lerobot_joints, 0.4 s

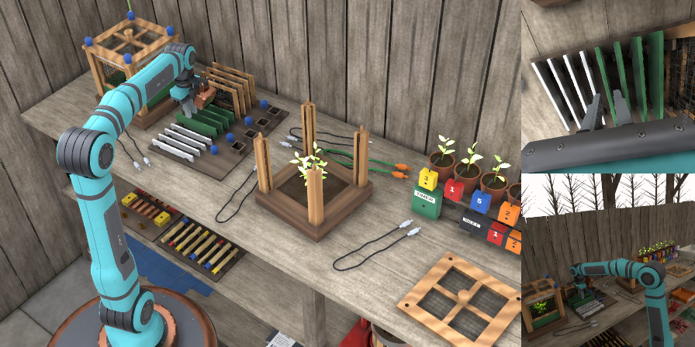R joints -21 1 100 0 78 105, 629 216 942, 0 0 -100, 100 10 0, 19. Base. Camera -479 -1197 2298, 51 52 -69, 65 -76 -9
{"j1.pos": -20.9, "j2.pos": 1.3, "j3.pos": 100.2, "j4.pos": -0.2, "j5.pos": 78.2, "j6.pos": 105.3, "grip.pos": 18, "forward.pos": 0.0, "left.pos": 0.0, "turn_left.pos": 0.0}

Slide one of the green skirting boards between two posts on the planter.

{"j1.pos": -22.8, "j2.pos": 2.3, "j3.pos": 102.4, "j4.pos": -0.1, "j5.pos": 74.9, "j6.pos": 107.2, "grip.pos": 18, "forward.pos": -0.1, "left.pos": -0.1, "turn_left.pos": 0.0}
